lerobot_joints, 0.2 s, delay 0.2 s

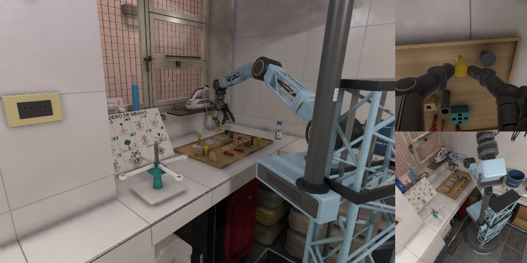R joints 5 60 15 50 -17 70 77, 969 -5 110, 3 -6 -100, 35 -93 7, 18, tips 0 -22 175, 30 112 167, 0 19 178, -30 112 167. Torso joints 501. Base. Camera -502 727 503, 90 -34 -27, -35 -94 1
{"j1.pos": 5.2, "j2.pos": 59.8, "j3.pos": 14.7, "j4.pos": 49.9, "j5.pos": -17.3, "j6.pos": 70.3, "j7.pos": 77.2, "grip.pos": 12, "thumb_x.pos": 0.0, "thumb_y.pos": -21.8, "thumb_z.pos": 175.3, "index_x.pos": 30.3, "index_y.pos": 111.7, "index_z.pos": 167.3, "middle_x.pos": 0.0, "middle_y.pos": 19.3, "middle_z.pos": 177.7, "ring_x.pos": -30.3, "ring_y.pos": 111.8, "ring_z.pos": 167.4, "t1.pos": 500.9, "forward.pos": 0.0, "left.pos": 0.0, "turn_left.pos": 0.0}

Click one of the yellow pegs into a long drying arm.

{"j1.pos": 4.8, "j2.pos": 58.4, "j3.pos": 14.6, "j4.pos": 47.3, "j5.pos": -16.7, "j6.pos": 74.3, "j7.pos": 76.5, "grip.pos": 2, "thumb_x.pos": 0.0, "thumb_y.pos": -4.0, "thumb_z.pos": 168.3, "index_x.pos": 30.3, "index_y.pos": 99.6, "index_z.pos": 174.5, "middle_x.pos": 0.0, "middle_y.pos": -8.6, "middle_z.pos": 164.8, "ring_x.pos": -30.3, "ring_y.pos": 100.4, "ring_z.pos": 173.7, "t1.pos": 500.9, "forward.pos": 0.0, "left.pos": 0.0, "turn_left.pos": 0.0}
